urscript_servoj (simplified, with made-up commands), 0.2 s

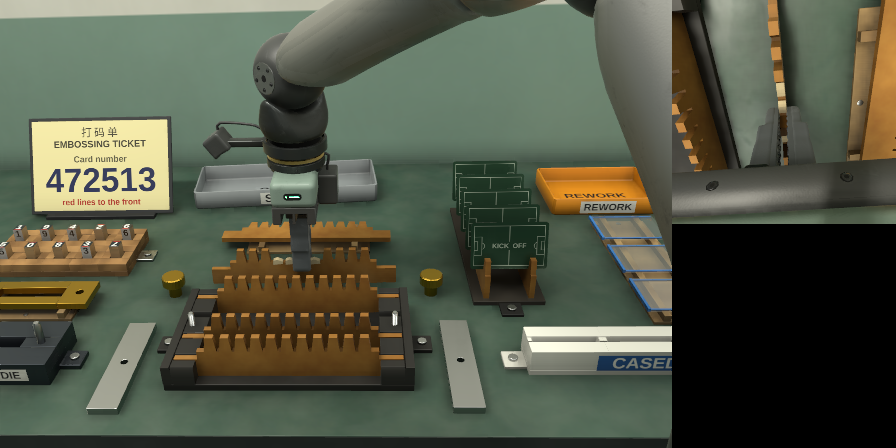R joints -22 32 22 90 -13 61 -43, 479 340 834, 0 0 -100, 100 0 0, 6. Torso joints 342. Camera -205 260 1239, 88 5 -47, 4 -100 -3
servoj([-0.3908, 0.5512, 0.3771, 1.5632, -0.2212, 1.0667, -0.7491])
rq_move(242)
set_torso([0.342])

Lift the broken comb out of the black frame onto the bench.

servoj([-0.3909, 0.5497, 0.3771, 1.5671, -0.2210, 1.0645, -0.7482])
rq_move(201)
